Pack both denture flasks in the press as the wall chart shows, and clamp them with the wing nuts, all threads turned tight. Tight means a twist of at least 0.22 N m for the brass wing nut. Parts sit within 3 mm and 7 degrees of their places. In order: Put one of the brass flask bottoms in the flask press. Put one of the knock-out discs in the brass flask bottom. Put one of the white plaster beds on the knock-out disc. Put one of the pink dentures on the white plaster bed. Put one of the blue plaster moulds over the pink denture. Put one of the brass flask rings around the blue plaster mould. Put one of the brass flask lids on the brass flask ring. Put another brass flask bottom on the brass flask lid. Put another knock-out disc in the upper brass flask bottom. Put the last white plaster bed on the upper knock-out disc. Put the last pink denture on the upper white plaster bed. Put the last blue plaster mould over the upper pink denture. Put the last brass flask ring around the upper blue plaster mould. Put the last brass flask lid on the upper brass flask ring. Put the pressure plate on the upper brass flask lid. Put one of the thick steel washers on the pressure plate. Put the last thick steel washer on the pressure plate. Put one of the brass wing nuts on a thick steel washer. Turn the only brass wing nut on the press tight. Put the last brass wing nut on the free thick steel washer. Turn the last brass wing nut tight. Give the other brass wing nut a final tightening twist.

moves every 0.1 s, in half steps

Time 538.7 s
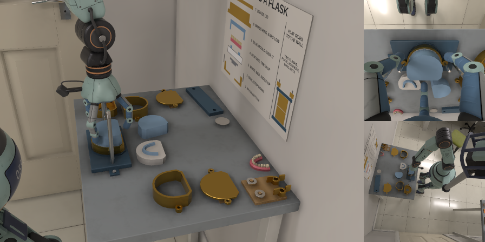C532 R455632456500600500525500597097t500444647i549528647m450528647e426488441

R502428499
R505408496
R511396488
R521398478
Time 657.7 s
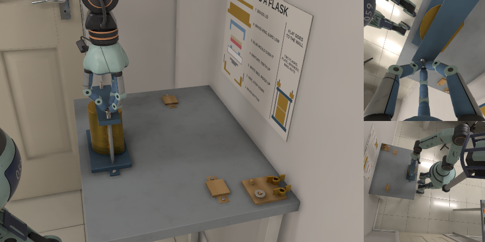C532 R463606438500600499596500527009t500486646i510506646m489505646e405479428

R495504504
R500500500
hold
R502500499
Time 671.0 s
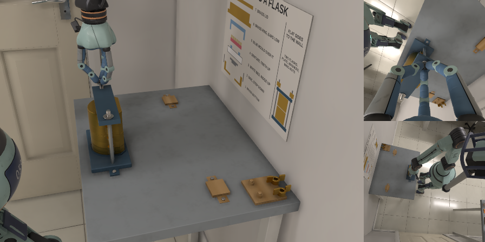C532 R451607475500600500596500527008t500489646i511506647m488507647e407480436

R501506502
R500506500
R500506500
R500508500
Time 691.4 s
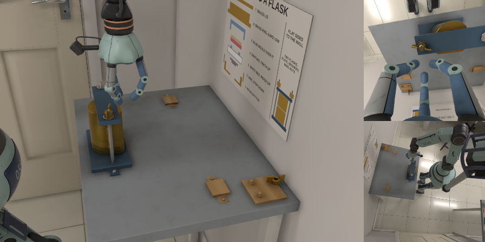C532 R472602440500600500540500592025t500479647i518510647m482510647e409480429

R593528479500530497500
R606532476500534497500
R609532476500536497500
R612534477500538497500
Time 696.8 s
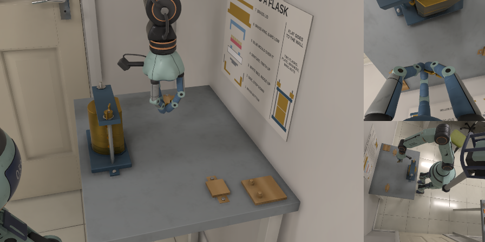C532 R491613451502600505545495589000t500493646i508504646m492504646e431490434

R404462544501462502500
R404462544503462500500
R404462544503462500500
R403462545503460500500
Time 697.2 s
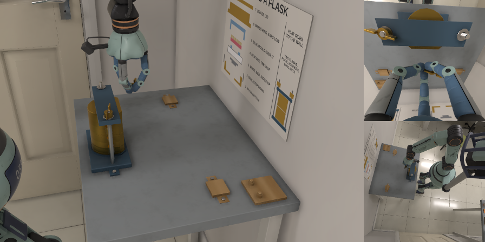C532 R469605461501600506518494598000t500493646i508504646m492504646e414482433

R405466545501462502500
R416474542501466502500
R434484533504472502500
R459500520504482502500
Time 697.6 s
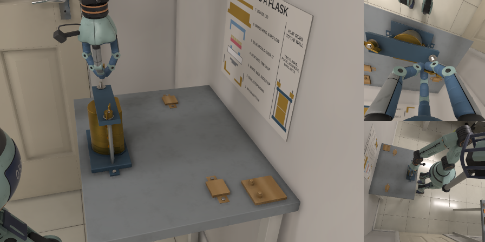C532 R452600469500600508494492600000t500493646i508504646m492504646e400478429

R482512509
R495510504
hold
hold
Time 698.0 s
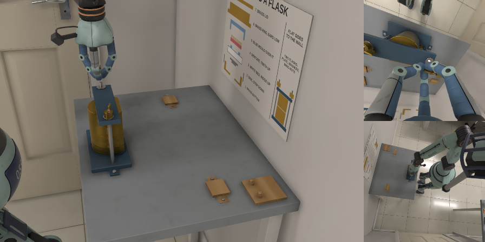C532 R451602469499600508493492599000t500493646i508504646m492504646e401478430

hold
hold
R500502500
R502508499
R500510497
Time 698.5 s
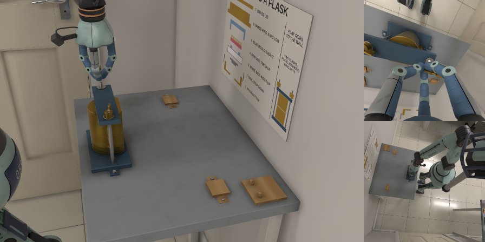C532 R451603469499600508493492599000t500493646i508504646m492504646e401478430

R500510497
R500510497i490497495
R500510500
R500508500
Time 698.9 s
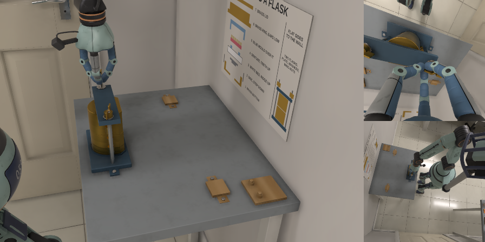C532 R451605469499600508493492599000t500493646i508504646m492504646e403478431

R500504500
R500504500
R500504500
hold
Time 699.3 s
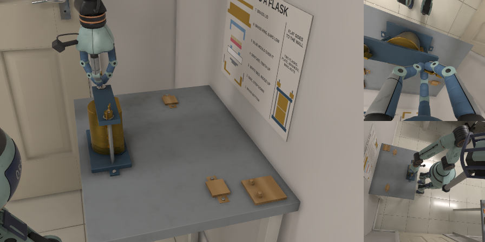C532 R451606469499600508493492599000t500493646i508504646m492504646e404479431

R500502500
R498502501
R498502501
R500504500
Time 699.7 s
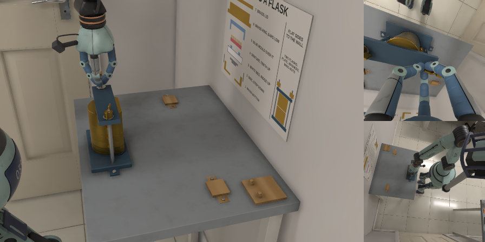C532 R451607469499600508493492599000t500493646i508504646m492504646e404479432

hold
R501504502
R500504500
R500504500
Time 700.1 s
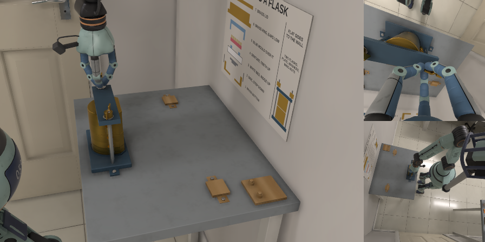C532 R451607469499600508493492599000t500493646i508504646m492504646e405479432

hold
hold
hold
R500502500t500503498i495498497m506498497
Rt500501500i499500500m501500500
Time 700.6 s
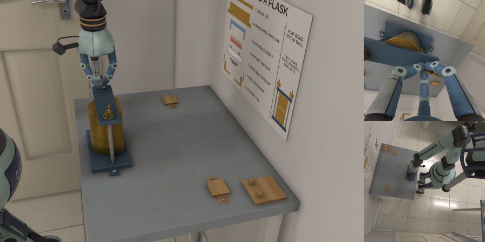C532 R451608469499600508493492599001t500493646i508505647m492504647e405479432

R500500500t500498500i502501500m498501500
R500494500499498498500t500496500i503502500m497502500
R500482503495490497500t500490499i507505499m492505499
R498474510490476498500t500479500i518511499m483510499
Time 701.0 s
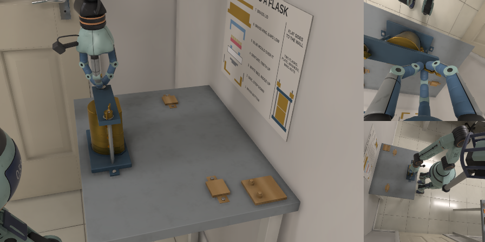C532 R451606469500600507490493599009t500488646i511507647m489506646e404479432

R496478521493444498500t500481500i516509500m484509500
R497484531497414497500t500488501
R496494537495400497500
R495504535493404498500
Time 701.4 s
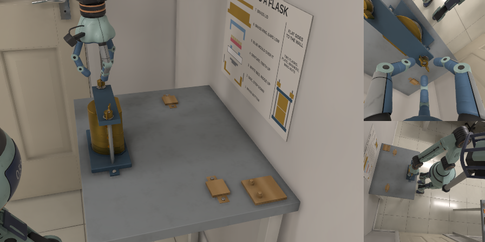C532 R450603475500600502437499578045t500470647i527515647m473515646e404479433

R495514522496440498500t500499500
R498520507499480498500
R494518492500496500500
R489510483500498500500
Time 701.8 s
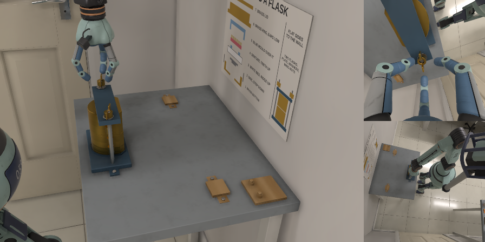C532 R449606477500600499418501558046t500469647i527516647m473515646e406480436

R480504478500496500500
R470502478500494500500
R460502491500494500500
R455500508500494500500
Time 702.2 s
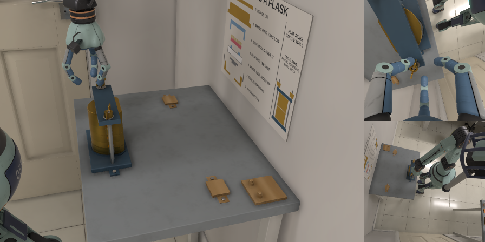C532 R443607474501600500416501554047t500468647i527516647m473515646e402479433

R465500530500494500500
R482502545501494502500t500502499
R508502545501492502500
R528500539500492500500t500502499
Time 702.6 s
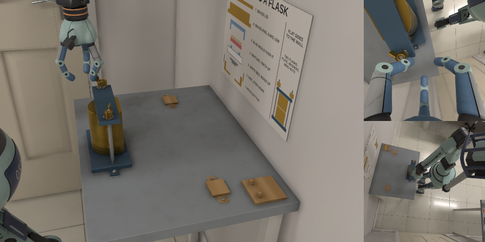C532 R439607481501600500413501550047t500469646i527516647m473515646e404479436

R542500520500494500500
R547502498500494500500
R540502473500492500500t500499501
R527500457500492500500
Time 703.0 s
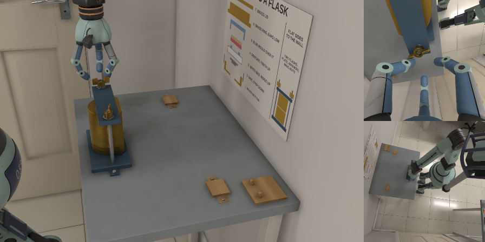C532 R448607482500600499411501545045t500471646i527516647m473515646e408481439

R504500451500492500500
R481502454500494500500t500498501
R462502466500494500500
R452500485500492500500
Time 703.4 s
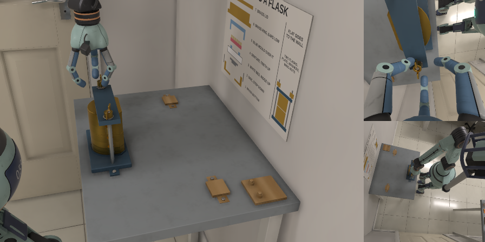C532 R446608473500600500409500541047t500468647i527516647m473515646e404479433

R452500510499492498500
R463500530500494500500
R481502543500494500500
R503502546498494501500t500502499
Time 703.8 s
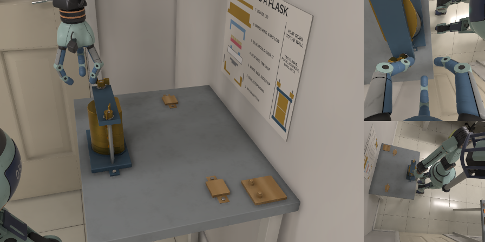C532 R438608478501600500407501536047t500467647i527516647m473515646e402479434

R527500537500492503500
R543500525501492502500
R548502500502492499500
R542502476502494499500
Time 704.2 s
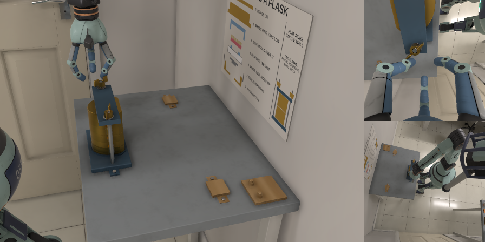C532 R445608482500600499405500530045t500471646i527516647m473515646e407480438

R527500457500494500500
R507500451500492500500
R484500454500492500500t500498500
R464500465499494498500
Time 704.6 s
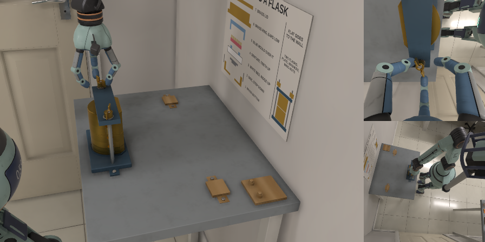C532 R447608473500600500403500525046t500469646i527516647m473515646e405479434

R453502483499494498500t500499500
R451502506500492500500
R463500530500492500500
R480500542498494501500t500502500
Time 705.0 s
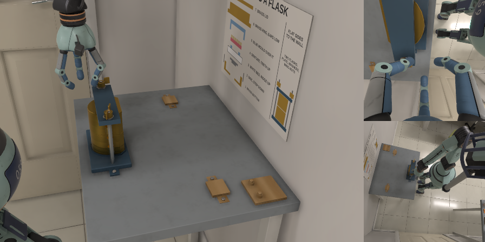C532 R438608473501600500402501520048t500467647i527516647m473515646e401478432

R503502546498494501500
R525502541501492502500t500502500
R540502524501492502500t500501500
R548500502500492500500
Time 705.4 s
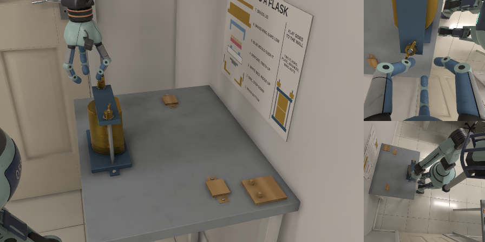C532 R442608481500600499401500515045t500470646i527516647m473515646e406480438

R544500478500494500500
R532500459500494500500
R507500451502492499500t500498501
R484502451502492499500
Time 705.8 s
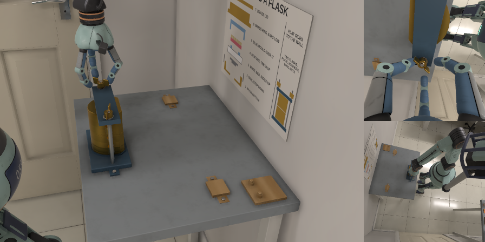C532 R448608474500600500400500509046t500470647i527516647m473515646e406480436

R466502463499494498500
R454500481497494500500
R454500506500492500500
R462502526500492500500t500501499
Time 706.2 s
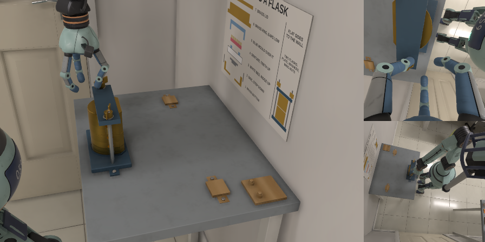C532 R440609470501600500400501504047t500467648i527516647m473515646e401478431

R480502542498494501500
R500500548500494503500t500502499
R524500540501492502500
R539502523500492500500
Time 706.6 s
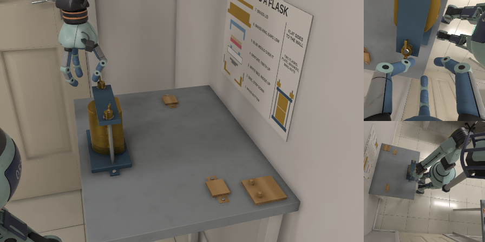C532 R439609479500600499400500499046t500470646i527516647m473515646e404479436

R542502502500494500500
R537500486502494499500
R524500478t500498500
R512500480500496500500
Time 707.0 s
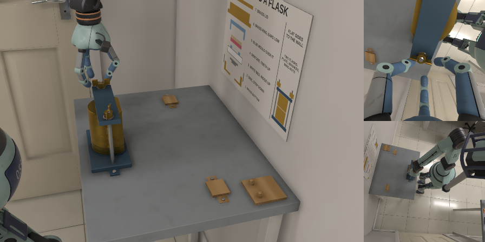C532 R447609477501600500400501495046t500470646i527516647m473515646e407480437

R505500483t500498501
R503500488
R501500492
hold
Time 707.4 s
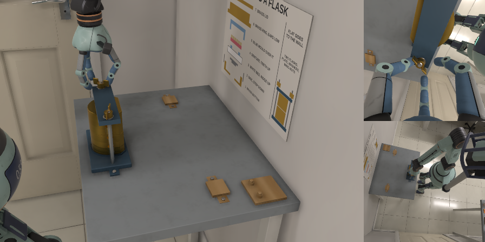C532 R448609475500600500400500493047t500468647i527516647m473515646e406480436

hold
hold
R500500503500538500500
R501500507500576500500
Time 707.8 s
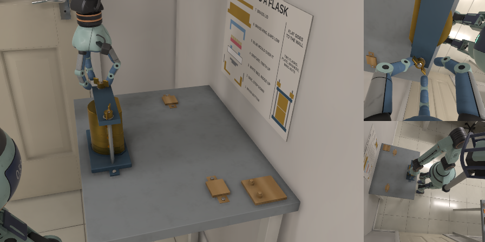C532 R448609475500600500400500504047t500468647i527516647m473515646e406480436

R502502509501588502500
R503502507501590502500t500501499
R505500506500592500500
R506500508500592500500
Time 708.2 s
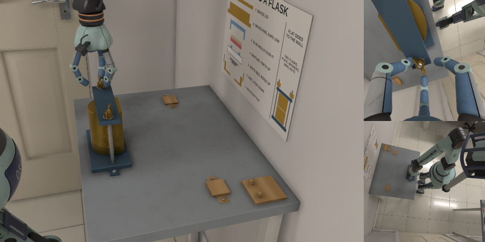C532 R448609477500600500425500566047t500469646i527516647m473515646e408480437

R508500507500592500500
R508500504500590500500
R508500501500592500500
R508500501502592499500t500501500
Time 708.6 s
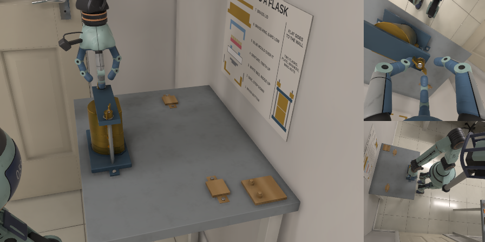C532 R450609478500600500484500599047t500469646i527516647m473515646e409481438

R508500501502590499500
R507498499500592500500
R506500498500592500500
R506500495500592500500t500502500
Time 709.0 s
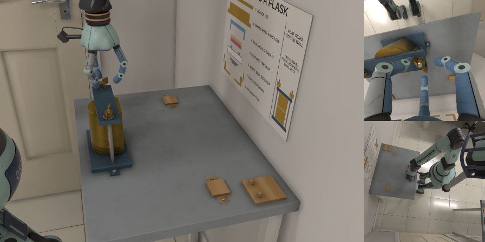C532 R452609477500600500550500587047t500468647i527516647m473515646e409481438

R505500493501592502500
R503500495501592502500
R502500496500592500500
R500500497500592500500
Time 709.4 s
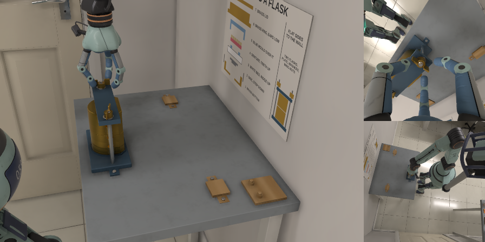C532 R454609475500600500593500536047t500468647i527516647m473515646e410481438

R500500497502592499500t500503499
R500500497502588499500
R501498502502568499500
R502498506502546499500
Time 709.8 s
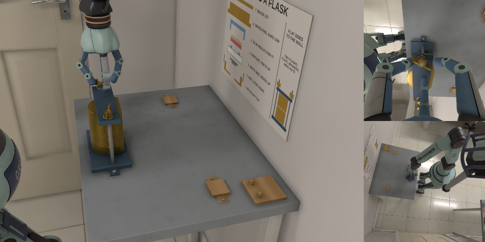C532 R453609473500600500597500477046t500469647i527516647m473515646e409481437

R503500507502536499500
R505498509502532499500
R506498508502532499500
R508498509502532499500t500501500
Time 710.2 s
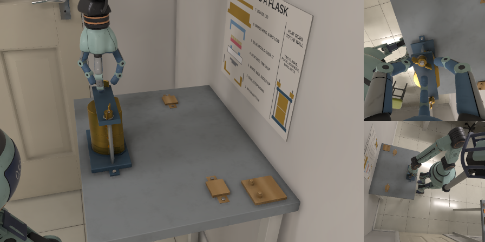C532 R452609472499600500589500455046t500469647i527516647m473515646e409481436

R508498509502534499500
R503502503500488500500
hold
hold
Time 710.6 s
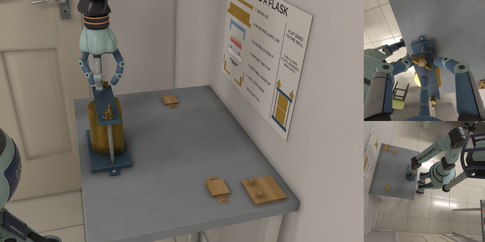C532 R452610472499600499589500455046t500470647i527516647m473515646e409481436

hold
hold
R504496499
R506490495502500499500
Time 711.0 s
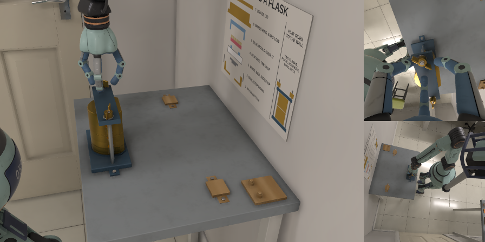C532 R452609472499600499589500454046t500469647i527516647m473515646e408481436

R505478496t500500499
R503470497
R502468499
R500472500t500499500
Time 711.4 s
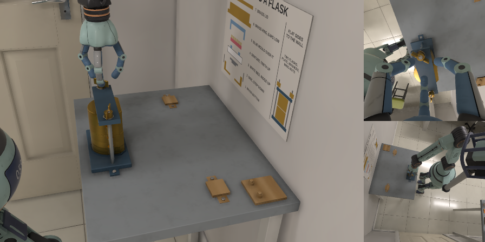C532 R453604471500600500589500454046t500470646i527516647m473515646e405479433

R500482500t500499501
R500492500
R500496500
hold
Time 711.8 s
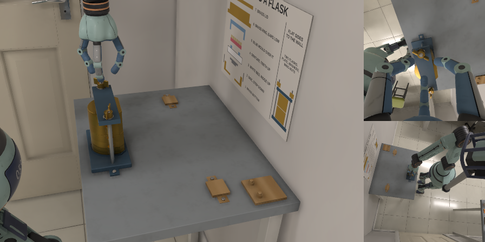C532 R453601471500600500589500454047t500469647i527516647m473515646e403479432

hold
hold
R502500493499480498500
R503500485499456498500
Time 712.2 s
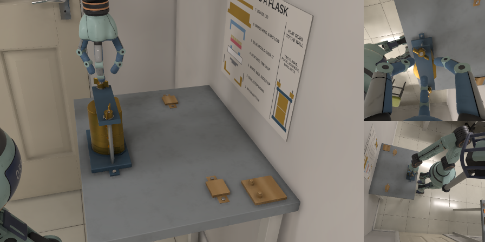C532 R453601470500600500593500464047t500469647i527516647m473515646e403478432

R506500475500434500500
R507502467500418500500
R507502464500408500500
R507500464499404498500
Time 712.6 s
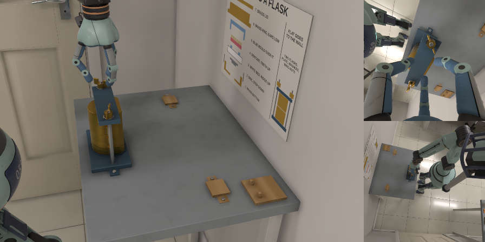C532 R455601463500600501597500526047t500469647i527516647m473515646e401478430

R507500464499402498500
R507500464497402500500
R508500463497402500500
R508500463497402500500
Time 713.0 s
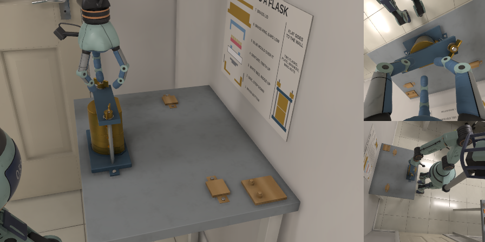C532 R456601455501600500554500584047t500469647i527516647m473515646e399478428

R507500464500404500500
R507500464500404500500
R507500464497402500500
R508500465497402500500
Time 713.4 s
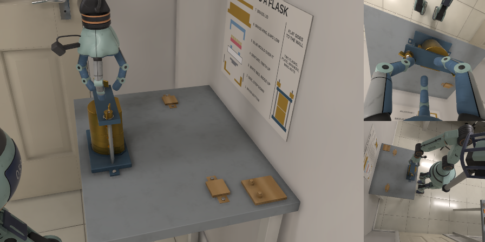C532 R458601447500600500484500599047t500469647i527516647m473515646e398477427

R508500465499404498500
R505504465499408498500
R505518471499426498500
R505532481499450498500
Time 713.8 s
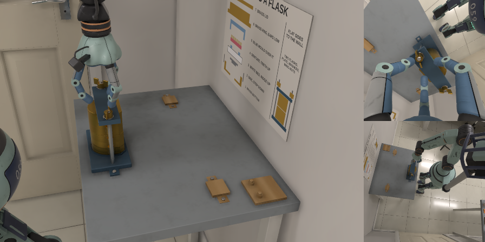C532 R459604440501600501431500572047t500469647i527516647m473515646e399478427

R502536490497472500500
R500528497
R500516500
hold
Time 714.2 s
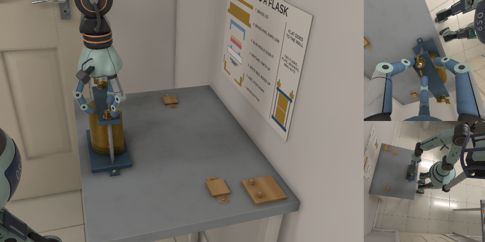C532 R459609439501600500425501566047t500469647i527516647m473515646e405479428

hold
hold
R503500503501540502500
R505500506503578500500
R508500507503590500500
